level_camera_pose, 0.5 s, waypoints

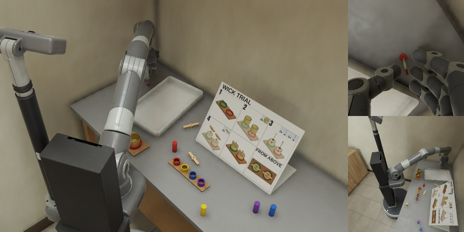R -128 1262 1695, 1 99 11, 7 -11 99, 14, tips 0 -20 176, 30 18 178, 0 17 178, -30 18 178. Base. Camera 1339, 0 68 74, 100 -1 0
R468815674501599511507489599014t500500500i500500500m500500500r500500500 B500500500

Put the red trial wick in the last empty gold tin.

R468815674501599511507489599000t500507500i500493500m500491500r500492500
